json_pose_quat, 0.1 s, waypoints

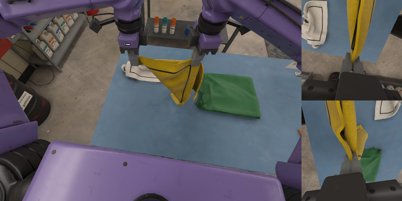R 464 -95 1187, 0 0 -100, 97 23 0, 4. L 431 113 1192, -1 0 -100, -100 -4 1, 7. Base. Head 9 63. Camera 113 9 1535, 45 7 -89, 15 -99 0
{"right": {"position": [0.464, -0.095, 1.187], "rotation": [0.001, -0.619, -0.786, -0.002], "gripper": 0.004}, "left": {"position": [0.431, 0.113, 1.192], "rotation": [0.003, 0.721, -0.693, -0.001], "gripper": 0.007}, "base": [0.000, 0.000, 0.000], "head": [0.149, 1.098]}

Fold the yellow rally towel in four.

{"right": {"position": [0.483, -0.123, 1.255], "rotation": [0.002, -0.680, -0.733, -0.002], "gripper": 0.000}, "left": {"position": [0.472, 0.097, 1.255], "rotation": [0.002, 0.713, -0.702, -0.001], "gripper": 0.006}, "base": [0.000, 0.000, -0.001], "head": [0.149, 1.096]}
